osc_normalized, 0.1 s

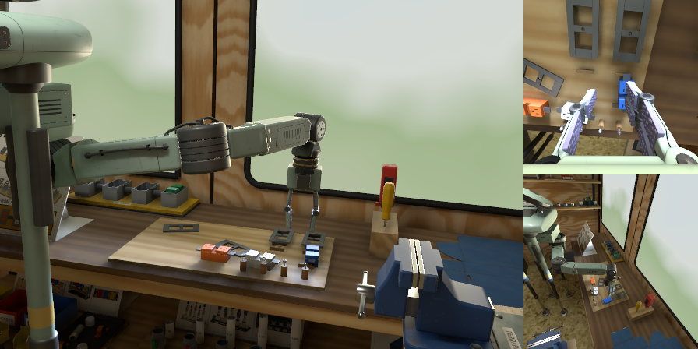R 685 -384 103, -1 1 -100, 40 -92 -1, 47. Base. Camera -422 -911 529, 84 49 -24, 52 -86 4

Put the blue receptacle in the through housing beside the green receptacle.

[-0.019, -0.084, -0.015, 0.000, 0.000, 0.000, 0.21, 0.000, 0.000, 0.000]
